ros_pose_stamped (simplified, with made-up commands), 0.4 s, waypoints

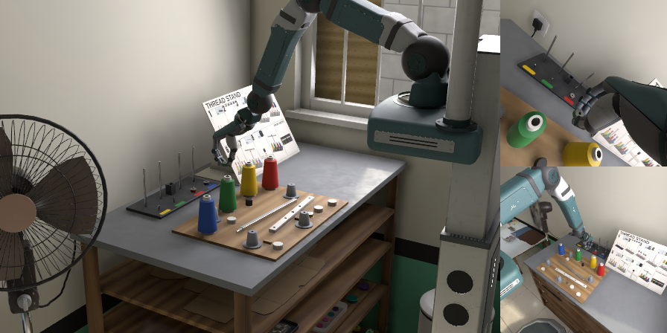R 660 -67 141, 2 -1 -100, 99 -13 2, 13, tips 15 31 124, 24 59 125, 6 59 125. Base. Camera -328 1674 846, 43 -84 -34, -89 -46 0
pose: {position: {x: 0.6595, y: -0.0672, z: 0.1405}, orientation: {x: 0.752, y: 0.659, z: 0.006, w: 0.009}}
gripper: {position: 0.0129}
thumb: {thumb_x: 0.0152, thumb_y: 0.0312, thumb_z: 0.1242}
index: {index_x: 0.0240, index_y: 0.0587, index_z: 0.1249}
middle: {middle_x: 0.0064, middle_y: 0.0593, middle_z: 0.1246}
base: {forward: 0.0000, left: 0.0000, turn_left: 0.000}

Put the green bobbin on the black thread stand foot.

pose: {position: {x: 0.7575, y: -0.0013, z: 0.1229}, orientation: {x: 0.715, y: 0.700, z: 0.009, w: 0.008}}
gripper: {position: 0.0000}
thumb: {thumb_x: 0.0159, thumb_y: 0.0397, thumb_z: 0.1220}
index: {index_x: 0.0229, index_y: 0.0538, index_z: 0.1232}
middle: {middle_x: 0.0062, middle_y: 0.0560, middle_z: 0.1233}
base: {forward: 0.0001, left: 0.0000, turn_left: 0.000}
